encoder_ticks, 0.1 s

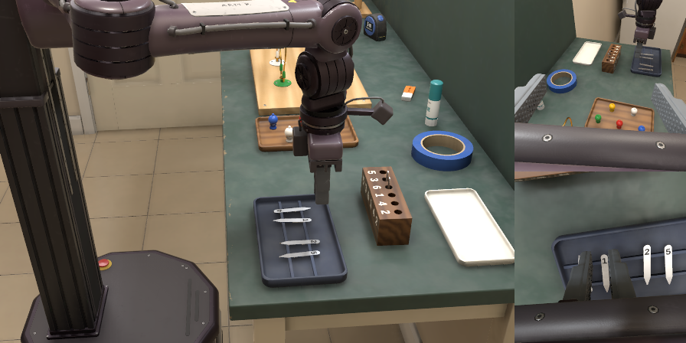R joints 82 73 -88 97 -83 -3 -63, 450 -402 63, 2 1 -100, -6 -100 -1, 16. L joints 32 50 -10 119 -64 18 -119, 480 83 313, 26 -92 -29, -97 -24 -9, 110. Torso joints 710. Camera 308 -1205 615, 4 84 -53, 100 -6 -2
2983,2877,1043,3151,1101,2014,1334,16,2409,2622,1932,3397,1321,2252,690,110,710

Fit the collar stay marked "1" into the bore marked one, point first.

3108,2826,871,3100,1098,2077,1336,16,2408,2622,1933,3396,1321,2252,689,110,711
